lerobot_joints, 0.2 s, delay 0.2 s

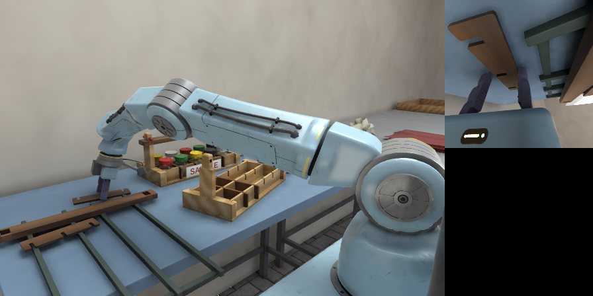R joints -22 75 -37 45 -102 -80 114, 764 174 16, 5 26 -96, -98 21 0, 50. Torso joints 519. Base. Camera -94 486 383, 72 -64 -26, -67 -75 0
{"j1.pos": -22.0, "j2.pos": 74.6, "j3.pos": -36.8, "j4.pos": 45.1, "j5.pos": -102.4, "j6.pos": -80.4, "j7.pos": 114.0, "grip.pos": 69, "t1.pos": 519.1, "forward.pos": 0.0, "left.pos": 0.0, "turn_left.pos": 0.0}

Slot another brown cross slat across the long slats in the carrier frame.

{"j1.pos": -22.1, "j2.pos": 74.6, "j3.pos": -37.0, "j4.pos": 45.1, "j5.pos": -102.6, "j6.pos": -80.3, "j7.pos": 114.1, "grip.pos": 10, "t1.pos": 519.1, "forward.pos": 0.0, "left.pos": 0.0, "turn_left.pos": 0.0}
